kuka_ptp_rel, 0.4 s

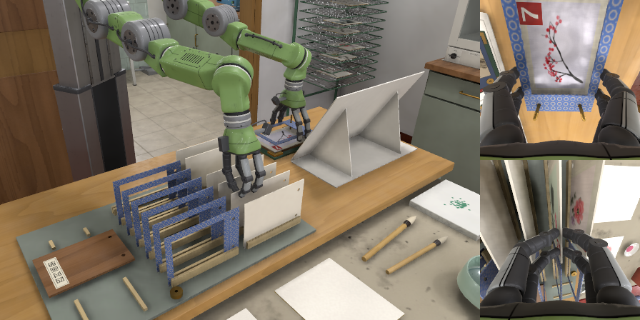R joints 21 48 21 23 27 -95 38, 690 -440 132, 18 -11 -98, 85 -48 21, 1, tips 18 -8 147, 18 9 147, -18 10 147, -18 -7 147. L joints -10 39 26 17 31 -99 11, 642 93 47, -1 -1 -100, -87 50 0, 119, tips 18 68 147, 18 -68 147, -18 -67 147, -18 67 147. Torso joints 812. Base. Camera 979 -1184 651, -33 81 -49, 92 39 2

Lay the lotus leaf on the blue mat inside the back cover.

R: PTP_REL {A1 -0.60, A2 -2.57, A3 7.10, A4 1.18, A5 4.51, A6 -7.79, A7 3.99}
R: GRIP(0.1)
R: SET_thumb({thumb_x 0.0, thumb_y 16.0, thumb_z -8.2})
R: SET_index({index_x 0.0, index_y -18.7, index_z -11.7})
R: SET_middle({middle_x 0.0, middle_y -23.0, middle_z -12.4})
R: SET_ring({ring_x 0.0, ring_y 18.4, ring_z -11.5})
L: PTP_REL {A1 0.01, A2 3.46, A3 -6.12, A4 -0.85, A5 -1.92, A6 4.59, A7 -2.00}
L: GRIP(104.8)
L: SET_thumb({thumb_x 0.0, thumb_y 9.5, thumb_z -1.1})
L: SET_index({index_x 0.0, index_y -14.3, index_z -1.0})
L: SET_middle({middle_x 0.0, middle_y -14.3, middle_z -1.0})
L: SET_ring({ring_x 0.0, ring_y 14.0, ring_z -0.8})
